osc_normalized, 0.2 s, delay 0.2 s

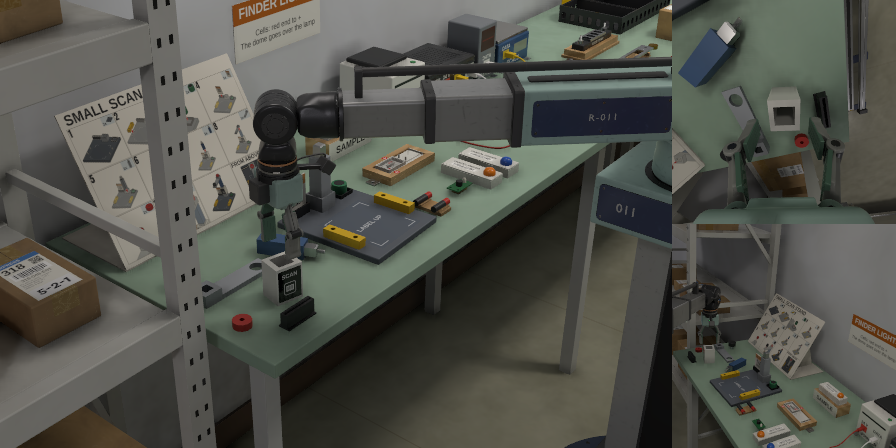R 504 -510 105, 0 -1 -100, 25 97 -1, 62. Base. Camera 1519 478 926, -66 -57 -49, -64 76 -1

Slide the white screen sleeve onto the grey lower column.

[0.000, -0.001, -0.132, 0.013, -0.003, 0.014, -0.30, 0.000, 0.000, 0.000]
